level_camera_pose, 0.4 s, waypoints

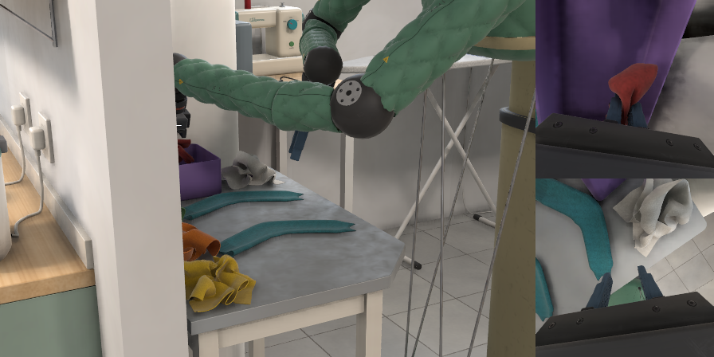R 55 469 1721, -31 95 -2, -3 1 100, 46. L -247 478 1741, -17 96 20, -41 -25 88, 11. Base. Camera 560, 0 30 96, 100 2 0
R514617680469595498497501600046 L438620685483596520459475588011 B500500500

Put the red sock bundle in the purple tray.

L439631688485597521458475587006
